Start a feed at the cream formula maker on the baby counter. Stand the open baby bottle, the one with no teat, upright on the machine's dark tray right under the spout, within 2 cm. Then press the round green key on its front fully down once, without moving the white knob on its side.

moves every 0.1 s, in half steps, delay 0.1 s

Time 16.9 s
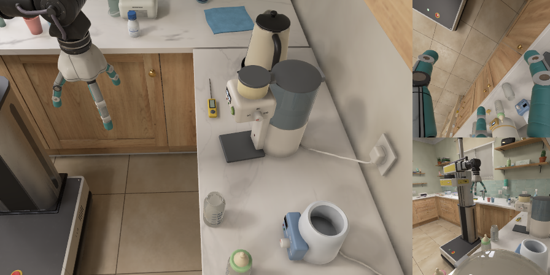C550 R438639392500600500600500502142t500418647i571541647m429541647e414578395

hold
R507500497501500496500t500504500i497498500m503498500
R519500493501500492500t500507500i494496500m506497500
R540498486500502484500t500510500i492495500m508495500
R564496477500504474500t500510500i491495500m509495500
R577490469501504466500t500509500i491495500m509495500
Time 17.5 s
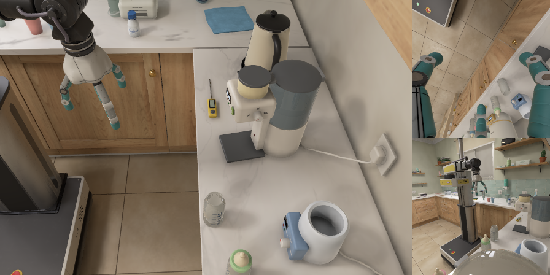C550 R445639390509600501600491501130t500427647i563536647m437537647e415578394

R580486463501504464500t500507500i491495500m509495500
R576480461499506464500t500505500i491495500m509495500
R574476460499506465500t500505500i491495500m509495500
R573472458499506465500t500506500i497498500m503498500
R571468456497506465500t500507500i497498500m503498500
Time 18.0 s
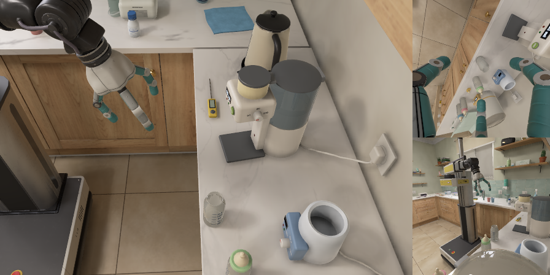C550 R467634380540592500592460497103t500438647i550529647m450529647e418578386

R567464453497508465500t500498500
R564460451497508465500t500504500i488493499m512493499
R560456448495508465500t500499500i499500500m500500499
R556452448495508465500t500504500i500501500m499500500
R543458456496508471500t500503500m496502500
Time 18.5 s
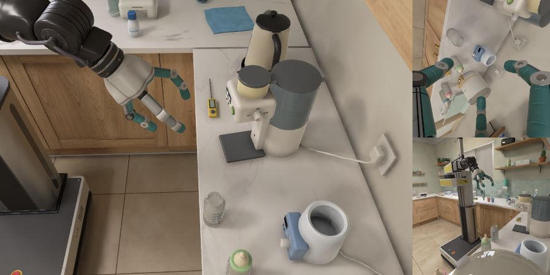C550 R487622365569572493572431492093t500442647i545526647m454526646e421578377

R527470470497506479500
R514482484
R505492495499500496500i501500500
hold
hold
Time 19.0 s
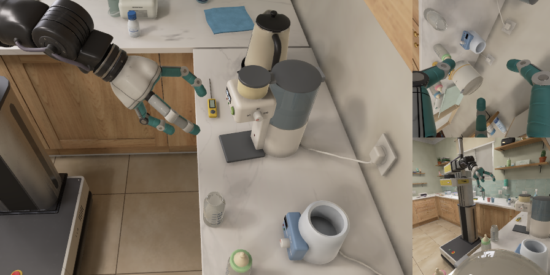C550 R491618361575566490565425491093t500445647i547527647m453527647e422577374

hold
R500504500
R500508500
R500516500e500516500
R500524500e500524500
R500532500e500534500
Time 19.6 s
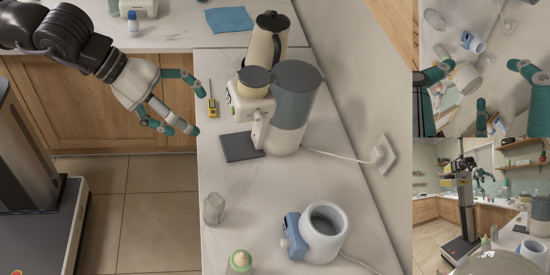C550 R491619361575565490565424492093t500445647i547527647m453527647e422579374

R500540500e500538500
R500546500e502542500
R500554500e504544501
R498556500e506544499
R498554500e502544500
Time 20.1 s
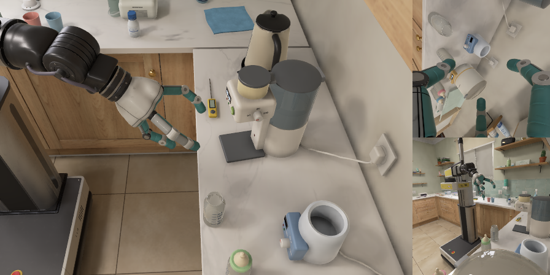C550 R492631361574566490565425491093t500445647i547527647m453527647e422590374

R500552500e502544500
R500550500e502544500
R500552500e502544500
R500552500e502544500
R500550500e502544500
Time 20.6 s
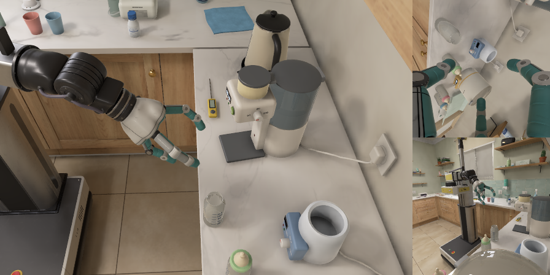C550 R491644361574567490566426491093t500445647i547527647m453527647e423602374

R500550500e500544500
R498552500e500544500
R498552500e500544500
R500552500e502544500
R500548500e500544500
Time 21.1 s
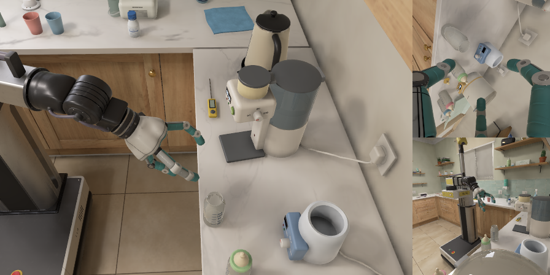C550 R491656361574567490566426491093t500445647i547527647m453527647e423615374

R500548500e500544500
R500552500e502544500
R500552500e502544500
R500550500e500544500
R498550500e500544500
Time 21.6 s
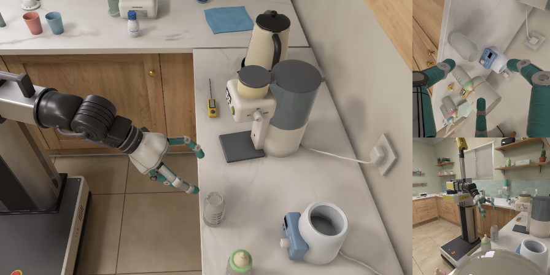C550 R491669361574567490566426491093t500445647i547527647m453527647e423627374

R500550500e500544500
R500550500e500544500
R500550500e502544500
R500550500e502544500
R500550500e500544500
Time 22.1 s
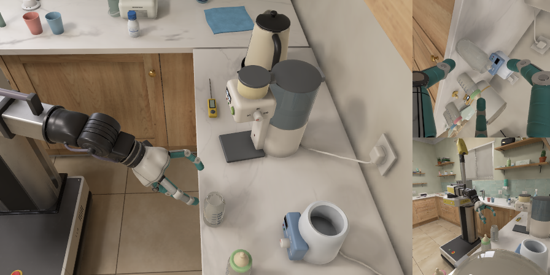C550 R491681361574567490566425491093t500445647i547527647m453527647e422640374

R500550500e500544500
R498548500e498544500
R498542500e496544501
R500532500e496538501
R500522500e498526502
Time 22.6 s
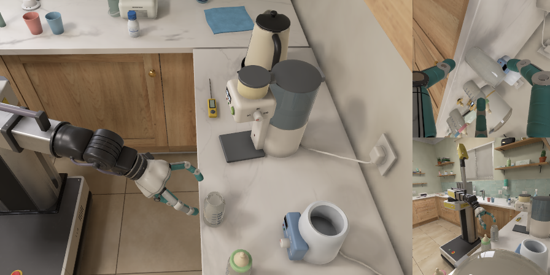C550 R491694361575566490565425491093t500445647i547527647m453527647e422654374

R500512500e500514500
Re500506500
hold
R500500500
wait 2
R511504496502502502500t500501500i499499500m502499500
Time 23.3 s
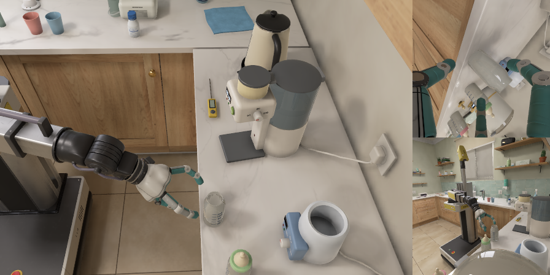C550 R491696361575565490565424492093t500445647i547527647m453527647e422656374

R523508493501502504500t500503500i496498500m504498500
R534512491501500508500t500511499i486492499m515492499
R536516491501500510500t500502500i499499500m502499500
R536512491501500508500t500502500i499499500m501499500
R531508494501500504500t500500499i501501500m498501500
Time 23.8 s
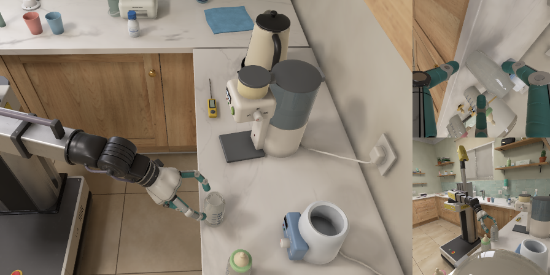C550 R498699359571570490569428490075t500452647i539523647m462522646e430656372

R521504497t500502500
R512502498i499500500
hold
Rt500502500i499499500m501499500
R500498500t500505500i496497500m504498500
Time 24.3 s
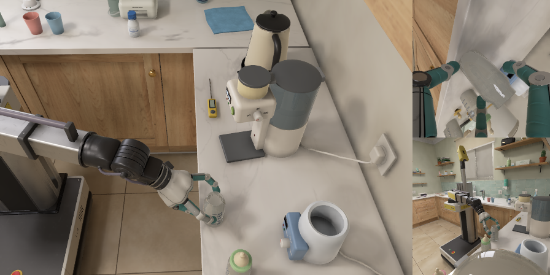C550 R503700358570571490570430490078t500452647i541524647m459523646e436656371

Rt500508500i493495500
Rt500505500i496497500m504498500
Rt500505500i495498500m504498500
Rt500504500i496498500m504498500
Rt500504500m504498500
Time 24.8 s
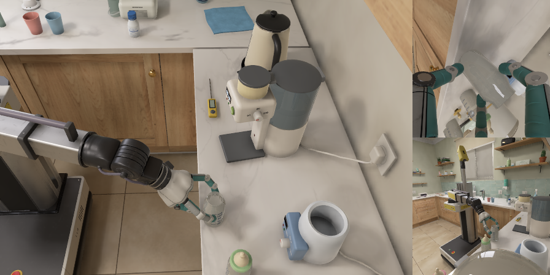C550 R503700358570571490570429490065t500460647i535520647m464521646e436656371

Rt500502499i497498499
Rt500505499i492496498m507496499
R498494500500500498500t500508498i487493496m512493497
R498490500499500494500t500507498i489494497m511494497
R496484499497500490500t500497501i499502501m503500500
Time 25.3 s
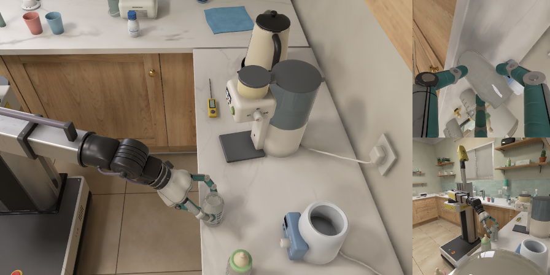C550 R503699358571569490569428490053t500469645i532515646m466516646e435656371

R496480501498500488500
R496480501498500488500t500494502i499505501m503503501
R496484499499500492500m504502500
R498492500t500499500i497502500m505501500
R500496500500500498500i497501499
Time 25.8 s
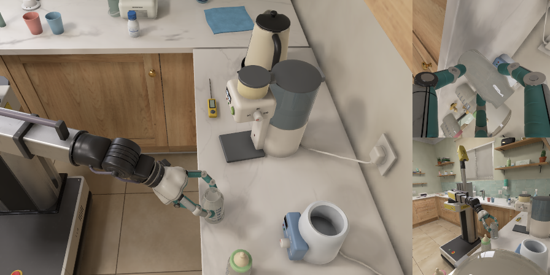C550 R502695358577563489562422491061t500463647i534519647m466520647e431656372

Ri496500499m505499499
hold
Ri495499499m505498499
R501500510m506498499
R504500525i494499499
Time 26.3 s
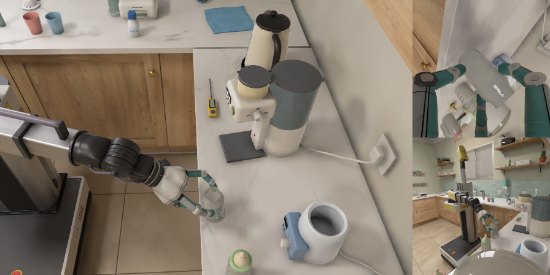C550 R502695358577563489562422491060t500463647i534520647m467519647e431656372

R509500552498498500500i494499499
R515500579i493499499m506499498
R518500596500496500500m507498498
R520500600500494500500i493498499
R522500598500492500500i492498499
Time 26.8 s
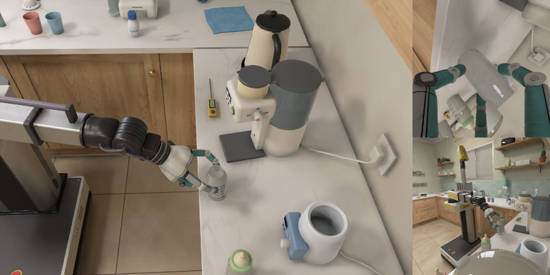C550 R506695377577563491562422493060t500463647i534519647m467518647e434656385

R524500598500492500500
R526502597502490500500
R527500595502488500500i492498498m508499498
R529500589500488498500i491498498
R533500580500490500500
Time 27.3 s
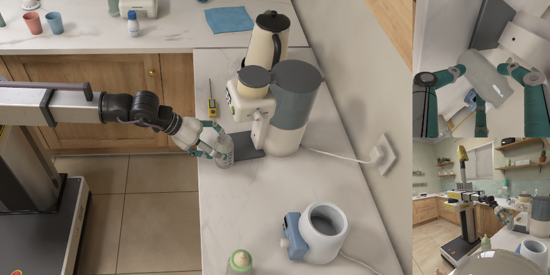C550 R513695405578563498563422499059t500463647i533518647m467518646e441656407

R531500563500492500500i491499498
R528500546500494500500m509499499
R524506532499496504500
R525512524501498508500i491500498
R522512515501498506500m510499498
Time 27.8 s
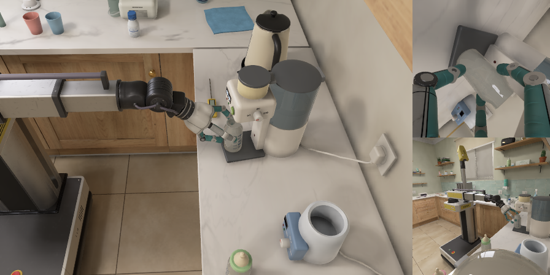C550 R520696417576565501565424502059t500463647i533518646m466518647e448656415

R515508506501500504500i490500498m511499498
R508502501500500502500
R504500501
hold
Rm511497498
Rt500499500
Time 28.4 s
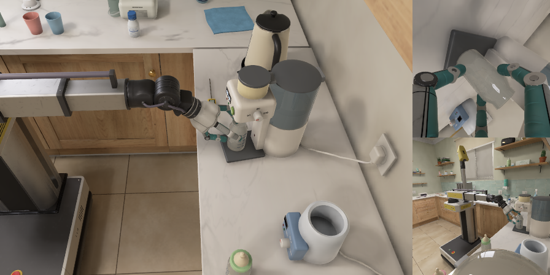C550 R523697419575567502567425502060t500463647i533519646m467520647e453656417

Rt500496500i494501499m508499498
Rt500492500i498503499m504501498
Rt500490500i502505500m500504499
Rt500492500i504506500m497504499
Ri504505500m496504499
Ri505503500m495503500
Ri505500500m494501501
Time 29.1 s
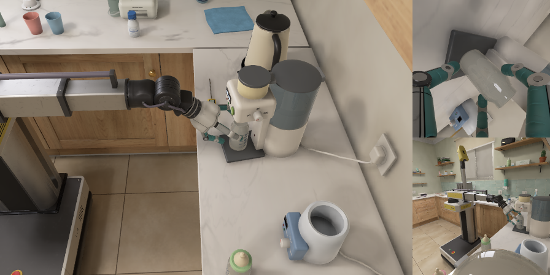C550 R523697419574567502567425502075t500452647i537526646m464524646e453656417

Rt500501500i503498500m496499501
R488500498t500498500i504499500m495500501
R472500498t500500499i501499500m499499500
R451488493501500494500t500497500i504501500m496502500
R432472484502500484500t500497500i503502500
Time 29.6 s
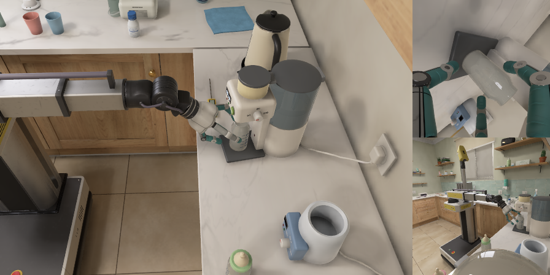C550 R521698419574567502567426502081t500451647i542524646m458524647e450656417

R435456474502500474500i503502500
R460444470501500468500t500498500
R481438467501500464500
R490434460500500462500
R491432448499500464500
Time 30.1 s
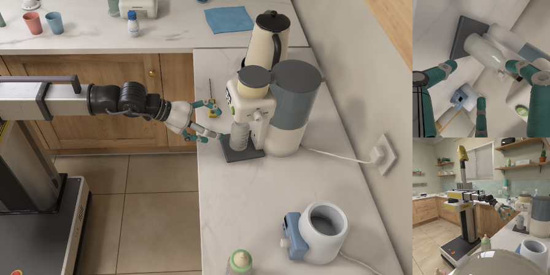C550 R508685412588547503547412501088t500448647i545526646m455526647e430656410

R493432436501500466500
R495446435502500474500
R496468447500500484500
R498488469
R500496488
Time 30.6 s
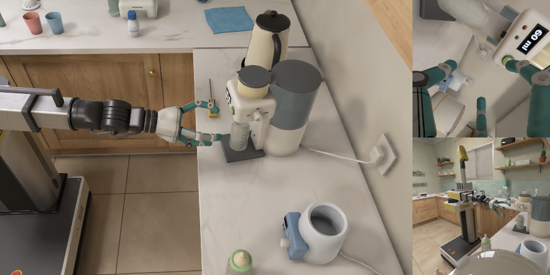C550 R507670397597523503523403500088t500448647i545526646m455526647e423656398

hold
hold
R502500500
R516500504500502500500
R527502506
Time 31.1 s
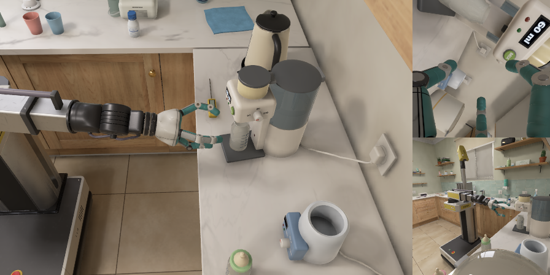C550 R508670395597522503522403500088t500448647i545526646m455526647e423656396

R531502507
R527500506
R521500505
R516500504
R512500502
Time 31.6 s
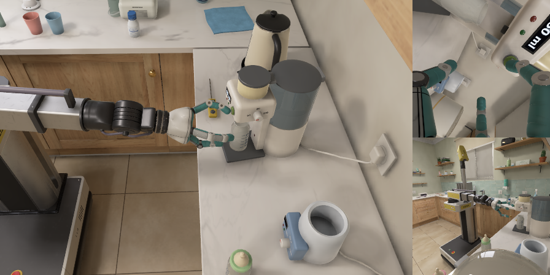C550 R515670397597523502523403500088t500448647i545526646m455526647e430656398

R508500501
hold
Ri501501501
hold
Ri502501501
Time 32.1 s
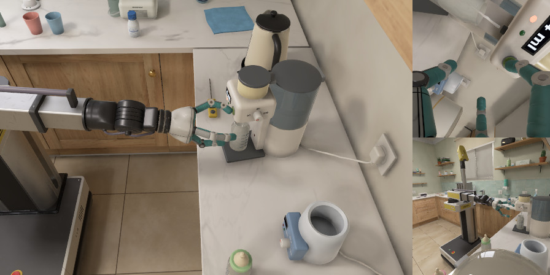C550 R516670397597522503522403500087t500448647i544525646m455526647e431656398

hold
R494502497
R480502495i502502500
R457502490t500497500i505504500m497502500
R431500486t500493500i507504500m494504500
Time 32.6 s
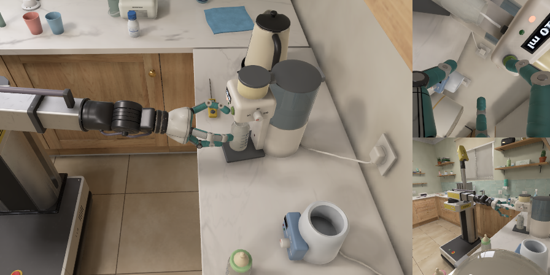C550 R513670397597522503522403500089t500448647i546526647m455526647e430656398

R425500485t500493500m493504500
R437500489
R461502490m498501500
hold
R498500500
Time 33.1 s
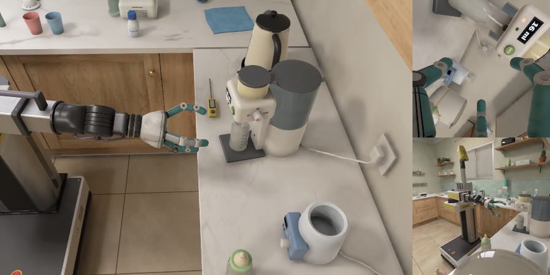C550 R498670393597523502522403500103t500441647i552530647m449530647e414656396

hold
hold
hold
hold
hold
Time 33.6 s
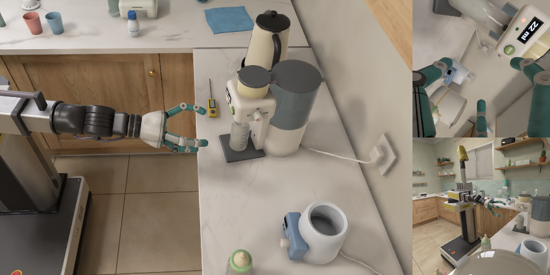C550 R498670394597522502522403500103t500441647i552530647m449530647e414656395

hold
hold
hold
hold
hold
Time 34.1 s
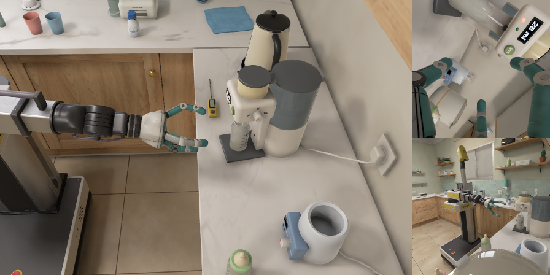C550 R498670394597522502522403500103t500441647i552530647m449530647e414656396

hold
hold
hold
hold
hold
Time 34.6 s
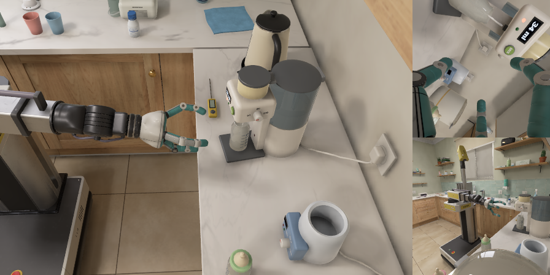C550 R498670394597522502522403500103t500441647i552530647m449530647e414656395

hold
hold
hold
hold
hold
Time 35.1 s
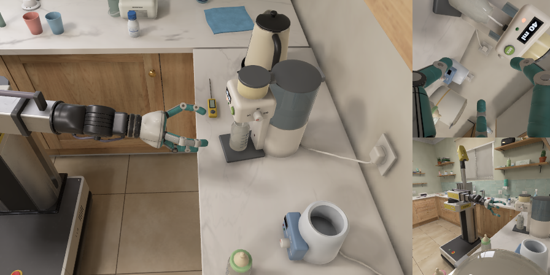C550 R498670394597522502522403500103t500441647i552530647m449530647e414656395

hold
hold
hold
hold
hold
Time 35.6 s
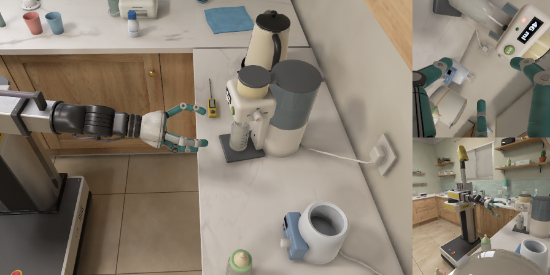C550 R498670394597522502522403500103t500441647i552530647m449530647e414656396

hold
hold
hold
hold
hold
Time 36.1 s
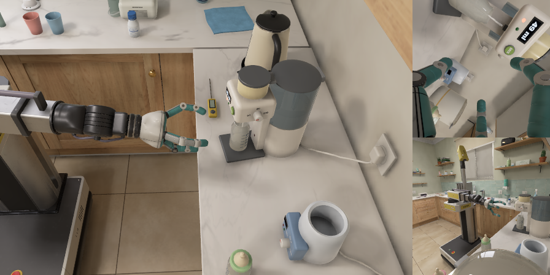C550 R498670394597522502522403500103t500441647i552530647m449530647e414656396

done
